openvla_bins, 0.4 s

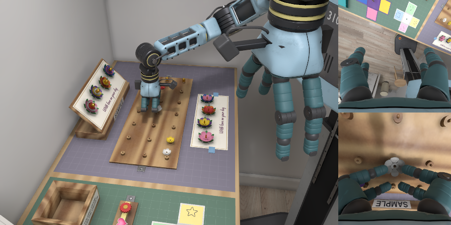R -62 -9 1141, 2 78 62, -9 62 -78, 21, tips 19 -18 109, 19 19 109, -19 14 107, -19 -14 107. L 143 3 434, 2 78 62, -20 -60 77, 112, tips 19 66 131, 19 -66 131, -19 -66 131, -19 66 131. Base. Camera 715, -2 -78 -62

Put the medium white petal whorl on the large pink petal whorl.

165 141 97 128 106 110 12 128 128 128 128 128 128 128 128 128 128 128 128 128 128 128 128 128 128 255 128 128 128 128 128 128 128 128 128 128 128 128 128 128 128
